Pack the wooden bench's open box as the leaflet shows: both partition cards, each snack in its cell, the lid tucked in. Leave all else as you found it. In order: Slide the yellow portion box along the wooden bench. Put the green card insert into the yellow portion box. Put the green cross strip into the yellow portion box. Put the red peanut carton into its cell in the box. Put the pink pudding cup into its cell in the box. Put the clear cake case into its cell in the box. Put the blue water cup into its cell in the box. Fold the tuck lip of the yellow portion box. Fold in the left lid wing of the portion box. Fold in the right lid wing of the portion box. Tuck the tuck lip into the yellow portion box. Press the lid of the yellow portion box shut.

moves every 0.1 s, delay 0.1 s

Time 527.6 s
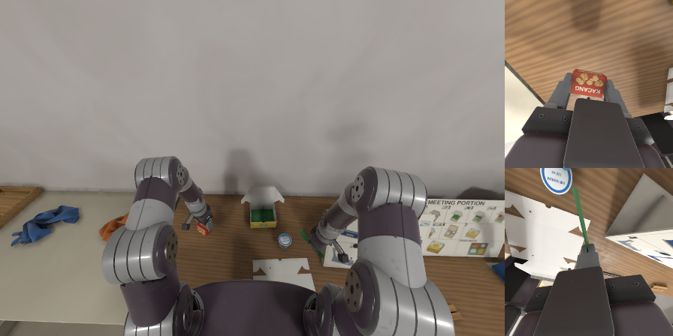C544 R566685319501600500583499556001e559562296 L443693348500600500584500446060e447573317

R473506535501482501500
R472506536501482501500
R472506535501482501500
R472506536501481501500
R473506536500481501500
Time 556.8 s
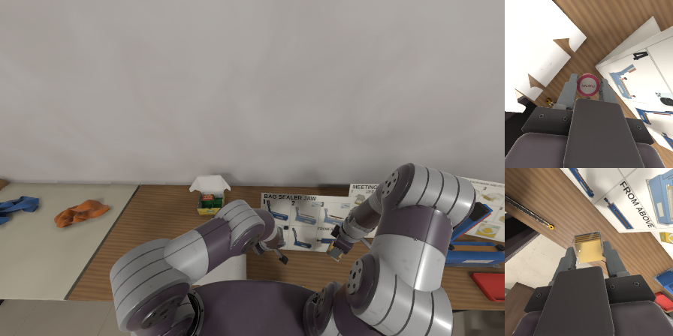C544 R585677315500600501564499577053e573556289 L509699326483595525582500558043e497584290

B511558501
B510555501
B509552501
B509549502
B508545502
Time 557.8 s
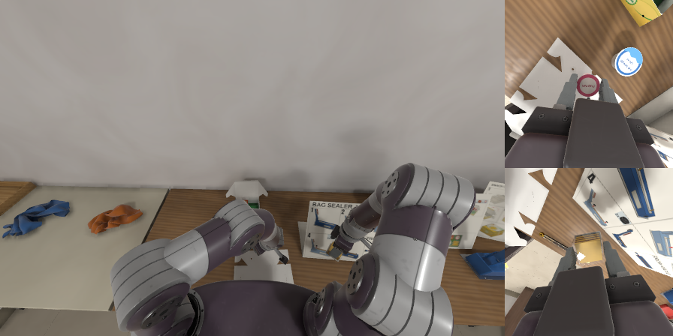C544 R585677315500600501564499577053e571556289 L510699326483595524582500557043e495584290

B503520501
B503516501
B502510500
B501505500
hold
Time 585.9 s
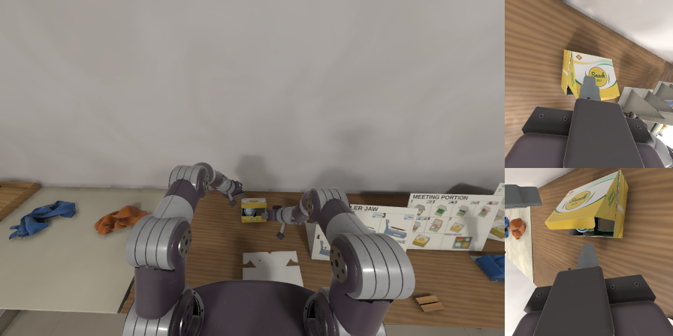C544 R511696362442571539581553525000e547593309 L490686387544586526588454503000e460587324

R480500498 L506522481
L501519483
L500511490
R501500499 L500504496
hold
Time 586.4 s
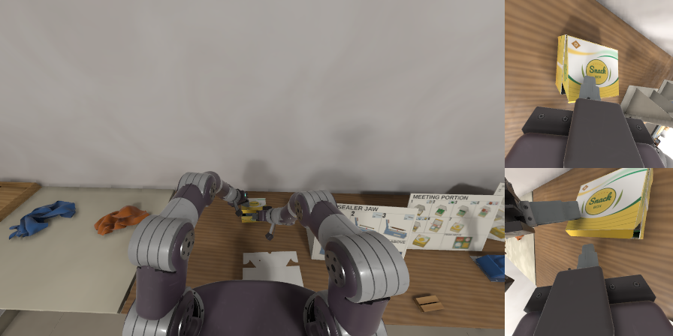C544 R502697362442571539581553525000e541594308 L495696381545585527588453502000e463592322

hold
hold
R499500504 L499499499
R498502510
R498504511e498506510 L499500500
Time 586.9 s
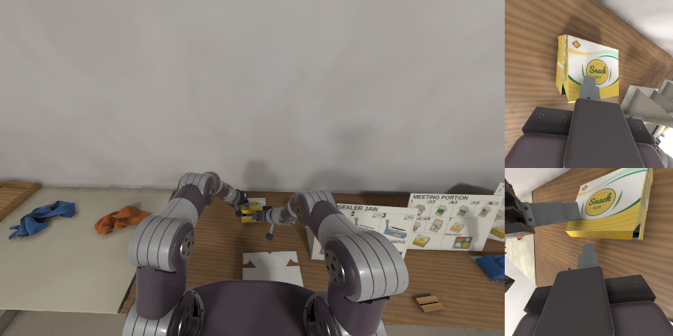C544 R502697363441571539581553525000e541595309 L494696380545585527588453502000e463592322

R500505508e499506510 L499501499
R500508504500501500500 L500504497
R500510501 L500506496
R500512499 L500509496
R500513498 L500511496
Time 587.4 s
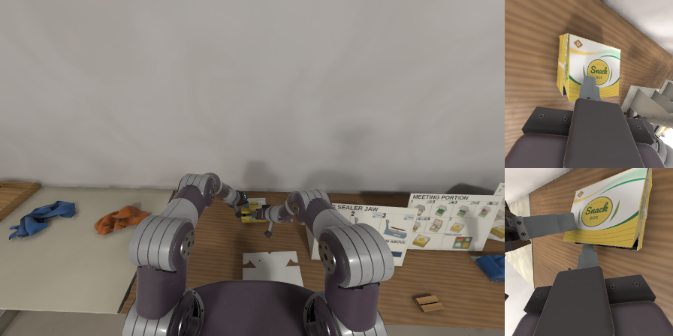C544 R501702367442571539581553524000e540599312 L494698380545585527588453502000e463594322

R500511498 L500509497
R500507498 L500506498
L500504498
R501499497 L500503498
R503494491
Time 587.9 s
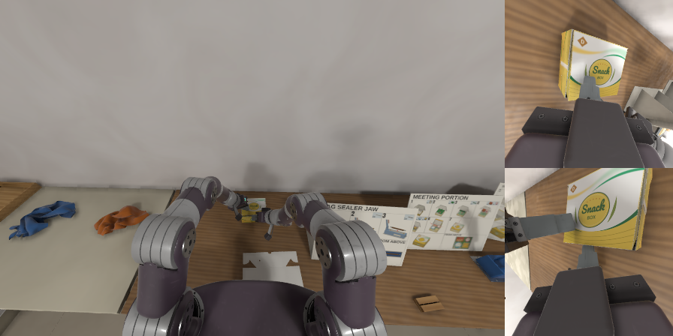C544 R501707366442571539581553524000e540604313 L494703379545585527588453502000e463598322

R508490485499500499500
R520484487498500497500 L500500499
R532479492496499495500
R537476496495499495500 L500500499
R539475497494499495500 L500500499
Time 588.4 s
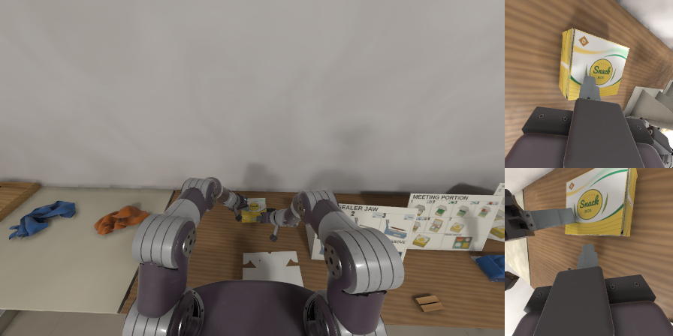C544 R510701362445574537583551523000e545595310 L494704379545585527588453502000e463598322

R539476497494500494500
R537477497495500494500
R530481497496500495500
R522486497496499496500
R512492498
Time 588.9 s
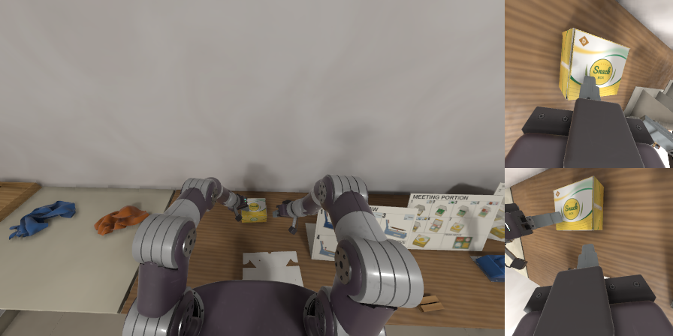C544 R529688360452582531588544519000e554580309 L494704379545585527588453502000e463599322

hold
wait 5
L499499499
hold
hold
hold
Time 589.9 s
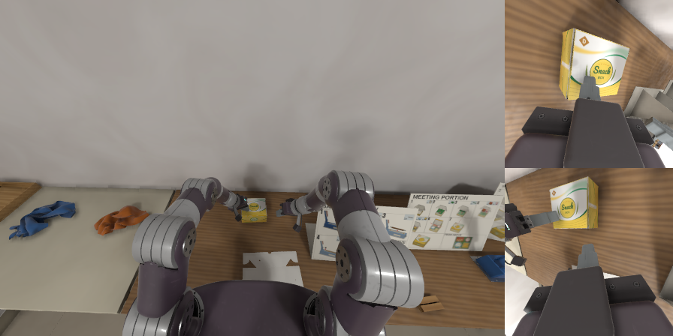C544 R532687360453584528588543519000e555578309 L494704379545585527588453502000e463598322

L500501499
L500502499
L500503499
L500502499
hold
L500498499501501500500
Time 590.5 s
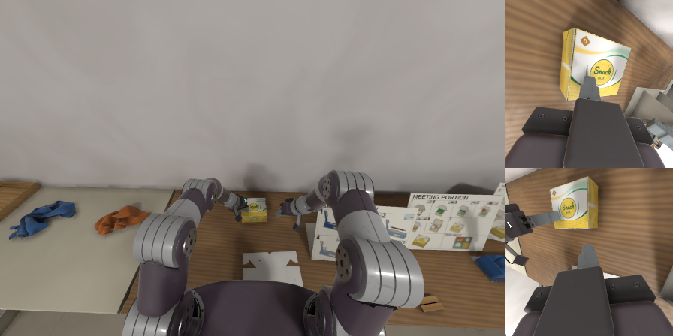C544 R532687360453584528588543519000e555578309 L494705379545585527588453502000e463600322

L500493499
L499486499500500500500
L499479499
L500477499
L500485499
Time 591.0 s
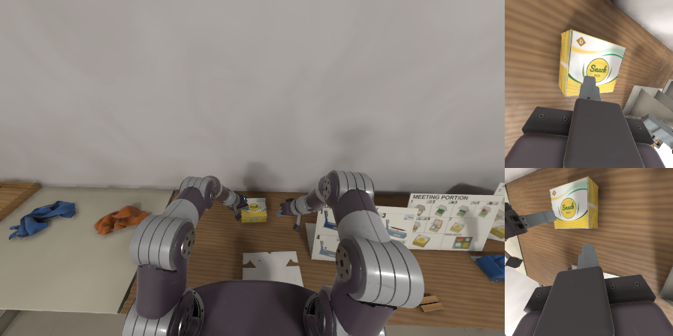C544 R532687360453584528588543519000e555578309 L494700379545585527588453501000e462595321

L500494499
hold
hold
R500499499500500500540 L492496492501500501540
R500499499500500500540 L484491483503500502540
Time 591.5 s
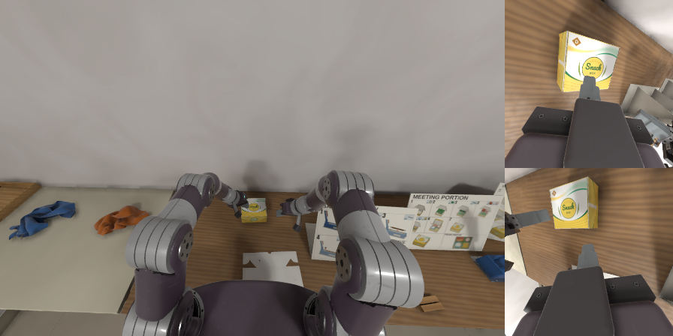C544 R532687360453584528588543519000e555578309 L494696379545585527588453502000e462592321

R500499498500500500540 L477487476504500503540
R500499498500501500531 L472486471504500504531
L470486469504499504500
L471486471504499504500
L476489476503500504500
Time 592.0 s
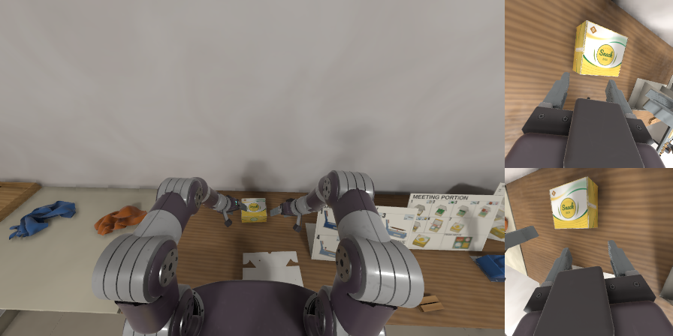C544 R532687360453584528588543518070e556578310 L482690367540586533591458499070e457583308

L483492482502500503500
L491496489
hold
hold
hold
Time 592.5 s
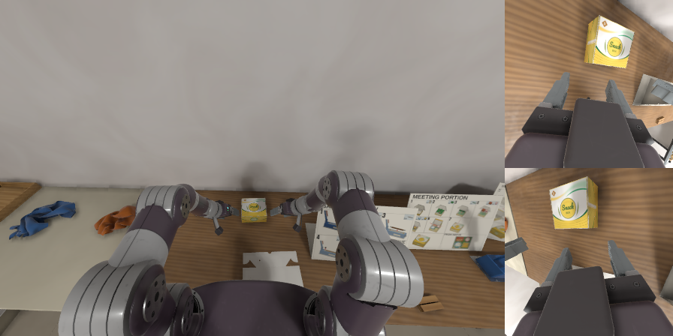C544 R532687360453584528588543518070e556578310 L474687359536586537592462498070e454579300

hold
hold
hold
hold
hold
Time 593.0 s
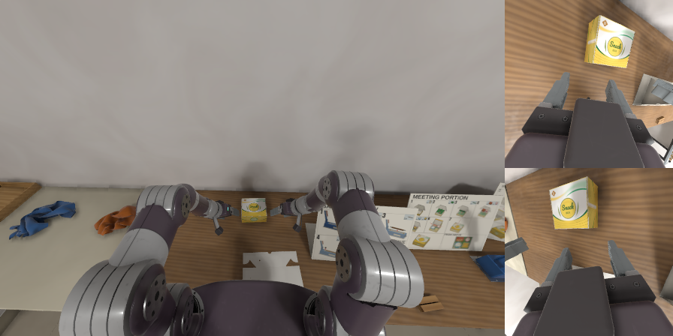C544 R532687360453584528588543518070e556578310 L474687359536586536592462498070e454579300

hold
hold
hold
hold
hold
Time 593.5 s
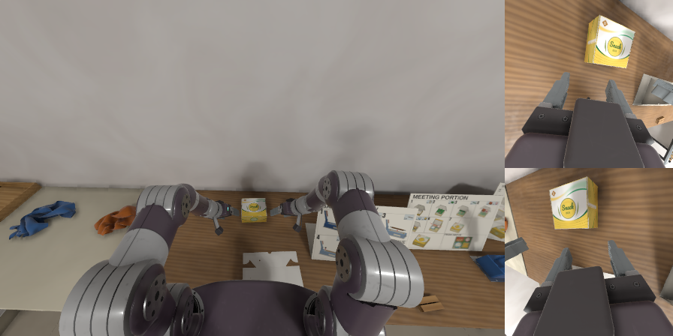C544 R532687360453584528588543518070e556578310 L474687359536586536592462498070e454579300

done
